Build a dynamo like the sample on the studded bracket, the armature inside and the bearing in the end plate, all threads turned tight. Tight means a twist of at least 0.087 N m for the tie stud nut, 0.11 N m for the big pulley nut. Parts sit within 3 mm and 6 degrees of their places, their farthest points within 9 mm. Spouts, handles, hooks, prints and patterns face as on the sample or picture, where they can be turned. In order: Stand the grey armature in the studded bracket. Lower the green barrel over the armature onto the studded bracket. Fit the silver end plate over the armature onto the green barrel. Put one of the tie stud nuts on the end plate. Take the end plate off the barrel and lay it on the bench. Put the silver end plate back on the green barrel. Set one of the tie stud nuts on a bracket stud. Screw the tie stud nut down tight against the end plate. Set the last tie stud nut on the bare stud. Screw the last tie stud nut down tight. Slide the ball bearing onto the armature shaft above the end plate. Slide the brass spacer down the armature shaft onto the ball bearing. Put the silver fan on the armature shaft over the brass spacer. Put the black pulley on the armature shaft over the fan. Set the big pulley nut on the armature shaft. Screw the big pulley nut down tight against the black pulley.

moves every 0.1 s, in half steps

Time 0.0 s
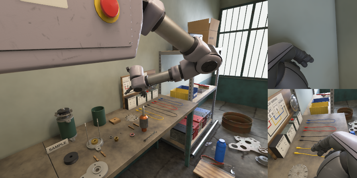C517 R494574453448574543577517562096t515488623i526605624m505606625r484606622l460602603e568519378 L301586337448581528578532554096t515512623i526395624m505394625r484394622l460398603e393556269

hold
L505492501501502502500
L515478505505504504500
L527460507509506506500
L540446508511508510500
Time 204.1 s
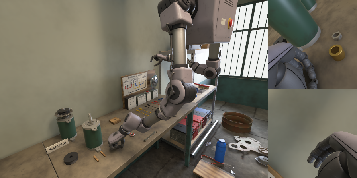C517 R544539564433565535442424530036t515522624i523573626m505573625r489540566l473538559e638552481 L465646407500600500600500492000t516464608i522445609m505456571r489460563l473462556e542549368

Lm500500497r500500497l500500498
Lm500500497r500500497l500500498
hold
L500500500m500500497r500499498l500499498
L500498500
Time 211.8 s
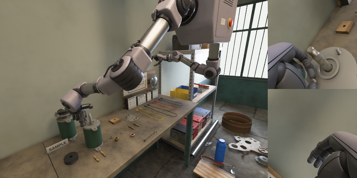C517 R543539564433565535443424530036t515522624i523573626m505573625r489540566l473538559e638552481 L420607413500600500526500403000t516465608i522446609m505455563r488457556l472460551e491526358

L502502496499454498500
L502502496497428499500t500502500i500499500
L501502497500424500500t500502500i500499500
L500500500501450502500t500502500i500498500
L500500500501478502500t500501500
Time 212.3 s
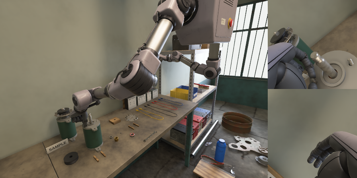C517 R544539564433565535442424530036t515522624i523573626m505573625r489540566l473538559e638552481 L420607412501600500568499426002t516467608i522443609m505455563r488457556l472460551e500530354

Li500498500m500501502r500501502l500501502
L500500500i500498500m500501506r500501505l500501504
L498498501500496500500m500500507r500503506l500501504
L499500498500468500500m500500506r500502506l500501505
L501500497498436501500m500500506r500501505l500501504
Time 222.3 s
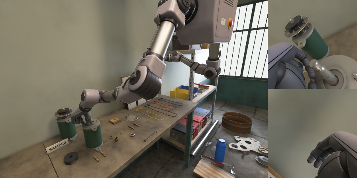C517 R544539564433565535442424530036t515522624i523573626m505573625r489540566l473538559e638552481 L420607412500600500584500446000t515464608i522444608m505456571r489460563l473462557e505534355

L498500504500584500500t501494498i500504498m500500497r500499498
L499502503500584500500m500500497r500499498l500499498
L499502503500584500500t501493497i499505497r500500498
L500500504502574499500t501495498i500504498r500500499
L500498504502532499500t500499500i500501500m500500501r500500501l500500501
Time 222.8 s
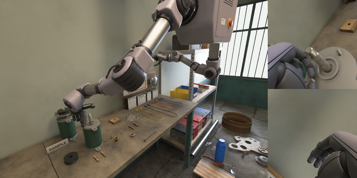C517 R544539564433565535442424530036t515522624i523573626m505573625r489540566l473538559e638552481 L420607413499600499529500404000t515464608i522444608m505456567r488459560l473461554e492526357

L501500502502488499500t500501500i500499500
L502502499499448498500
L501502497499426498500t500502500i500498500
L502500499500416500500t500502500i500497500m500500502r500501501l500501501
L502500499501416502500m500500503r500501503l500501502
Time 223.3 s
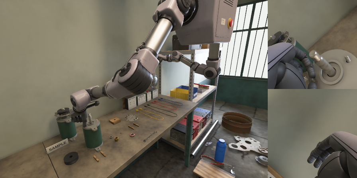C517 R544539564433565535442424530036t515522624i523573626m505573625r489540566l473538559e638552481 L420607412501600499565499424001t515466608i522442608m505456569r489459562l473461556e499530354

L502500499501416502500t500501500i500498501m500500504r500501503l500501503
L502500499501422502500t500497500i500502501m500500504r500500504l500501503
L502500499499438503500t500495501i499504501
L500500500499460503500i499505500l500500501
L499500498498486501500t500501500i499505500
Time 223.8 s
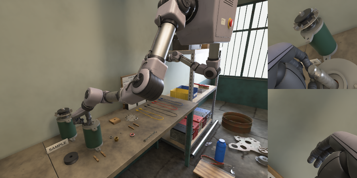C517 R544539564433565535442424530036t515522624i523573626m505573625r489540566l473538559e638552481 L421607412500600500596500473000t515463609i522444610m505456574r489460566l473463559e509538359

L497502499498506501500t501500499i500501499
L498502501500528500500t502496497i500503497m500500499r500500498l500500499
L500502500500550500500t501494497i500502498m500500497r500500497l500500498
L498500501500568500500t501494498i500504498l500500497
L498502501499578498500t501493498i500505498m500500497r500500497
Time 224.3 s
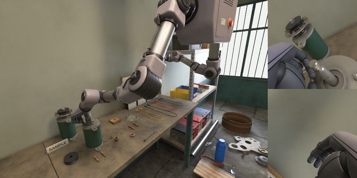C517 R544539564433565535442424530036t515522624i523573626m505573625r489540566l473538559e638552481 L420607412500600500584500446000t515464608i522445609m505456572r489459564l473463558e505534355

L498502501499584498500m500500497r500500497l500500498
L499502503499586498500t502492497i500506497m500500497l500499498
L499502503500586500500m500500497r500499498
L499500503502572499500t501494498i500505498m500500499l500500499
L501500502502532499500t500499500i500501500m500500501r500500501l500501501
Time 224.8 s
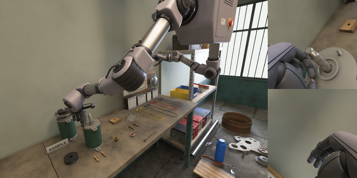C517 R544539564433565535442424530036t515522624i523573626m505573625r489540566l473538559e638552481 L420607413500600499528499404000t515464608i522445609m505456567r488459560l473462555e492526357

L500502500502488499500t500501500i500499500m500500502
L501502497500448500500
L501502497500426500500t500502500i500498500
L504500500500426500500t500502500
L503500501501456502500t500502500i500497500m500500501
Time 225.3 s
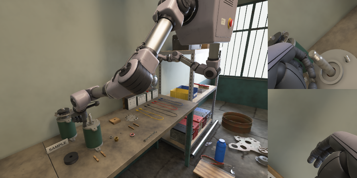C517 R544539564433565535442424530036t515522624i523573626m505573625r489540566l473538559e638552481 L420607412501600499563499422001t515466608i522443609m505456569r489459562l473463556e499529354

Lr500500501l500500501
Lm500500503r500501502l500500502
L498500501500500500500i500499500m500500503r500501503l500500503
L500500500500490500500m500500503r500500503
L499500498500460500500r500500502
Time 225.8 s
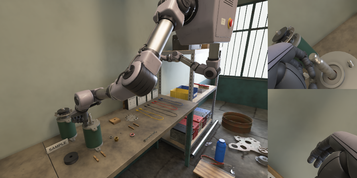C517 R544539564433565535442424530036t515522624i523573626m505573625r489540566l473538559e638552481 L420607412500600500570500429004t515467608i522440609m505456573r489460565l473463559e501531354

L501500497500432500500m500500501
L503500501500424500500t501497500i500502500m500500501r500500501
L502500499501440502500t500495500i499505500
L499500498501462502500
Lt500501500i500505500
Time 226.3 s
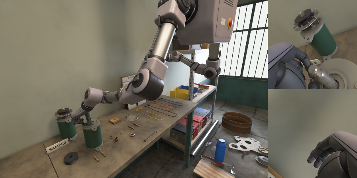C517 R544539564433565535442424530036t515522624i523573626m505573625r489540566l473538559e638552481 L421607412500600501596500472000t515464608i522444609m505456574r489460566l473463559e509538359

L498500501498506501500i499505500
L497502502497530499500t501498499i500502499
L498502501499548498500t501495498i500502498m500500498r500500498l500500499
L500502500500566500500m500500497r500500497l500499498
L499502503500580500500m500500497
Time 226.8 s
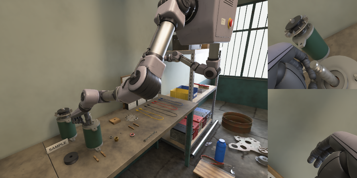C517 R544539564433565535442424530036t515522624i523573626m505573625r489540566l473538559e638552481 L420607412500600500584500446000t515465608i522446609m505456573r489460564l473462558e505534355

L499502503500584500500t501495498i500503498m500500497r500500497l500500498
L499502503501586497500t501494498i500504498m500500497l500500498
L499502503501586497500m500500497r500499498l500500498
L499500503502572499500t501496499i500503499m500500499
L499498503503532501500t500499500i500501500m500500501r500500501l500500501
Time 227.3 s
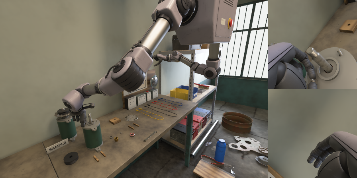C517 R544539564433565535442424530036t515522624i523573626m505573625r489540566l473538559e638552481 L420607413500600499528499404000t516465608i522445609m505456568r489459561l473462555e492526357

L500500500502488499500t500501500i500499500m500500502
L501502497499448498500
L501502497500426500500t500502500i500498500
L503500498501418502500t500503500i500498500
L502500499501414502500i500497500m500500501r500500501l500500501
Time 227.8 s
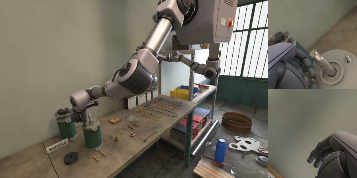C517 R544539564433565535442424530036t515522624i523573626m505573625r489540566l473538559e638552481 L420607412501600500565499424002t516467608i522444609m505456570r489459562l473462556e499530354

L502500499501412502500t499500500i500497500
L500500500499418503500t500495500i500503500m500500504r500501504l500501503
L500500500499438503500t500494500
L500498500498464501500t500495500r500500502
Lt500501500i499504500
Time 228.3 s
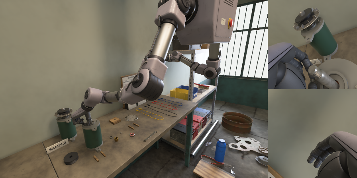C517 R544539564433565535442424530036t515522624i523573626m505573625r489540566l473538559e638552481 L420607412500600500596500473000t515464609i522445609m505456574r489460566l473463560e508538359

L498500501500508500500t501499499i500501499
L498502501500530500500t501496497i500504497m500500498r500500498l500499498
L498502501500550500500t501494497m500500497r500500497l500500498
L498500501500568500500t501493497i499505497m500500497r500500497l500500497
L498500501500578500500t502492497i500506497m500500497r500500497
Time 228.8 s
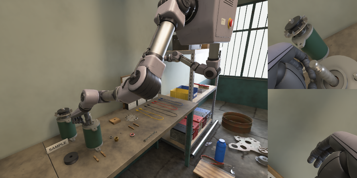C517 R544539564433565535442424530036t515522624i523573626m505573625r489540566l473538559e638552481 L420607412500600500584500445000t515465608i522446609m505456572r489460563l473463557e505534355

L498502501500586500500m500500497r500500497l500500498
L498502501500586500500t502491497i500507497m500500497l500499498
L499502503500586500500i499508496m500500497r500499498
L499500503502568499500t501494498i500505498m500500499l500500499
L499500503502528499500t500499499i500501499m500500501r500500501l500501501
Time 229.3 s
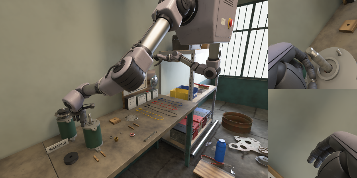C517 R544539564433565535442424530036t515522624i523573626m505573625r489540566l473538559e638552481 L420607413500600500527500404000t516465608i522446609m505456567r488459560l473462555e491526357

L500500500501482497500t500501500i500499500m500500502
L501502497499444498500
L501502497500424500500t500502500i500498500
L503502498501416502500t499503500i500497500m500500501r500500501l500500501
L502500499501414502500t500501500i501496500
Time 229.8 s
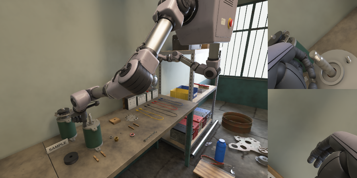C517 R544539564433565535442424530036t515522624i523573626m505573625r489540566l473538559e638552481 L420608412501600500566499425002t515467608i522443609m505456569r489460561l473463556e499530354

L502498499501412502500m500500502r500500502l500500502
L502500499499420503500t500495500i499503500m500500505r500500504l500500503
L502500499499440503500t500494500m500500504
L500500500498464501500i500504500
L497500499500488500500t501501500i500504500
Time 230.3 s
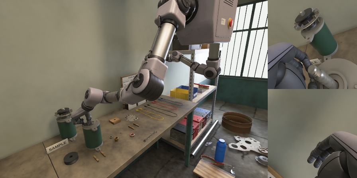C517 R544539564433565535442424530036t515522624i523573626m505573625r489540566l473538559e638552481 L421607412500600500596500473000t515464609i522444609m505456574r489460565l473463559e509538359

L498500501500510500500t501498498i500503498
L498502501500534500500t501496498m500500498r500500498l500499498
L498502501498554501500t501494498i500503498m500500497r500500497
L498500501500570500500t501494498i500504498m500500497l500500498
L498500501499580498500t501493498m500500497r500500497l500500498
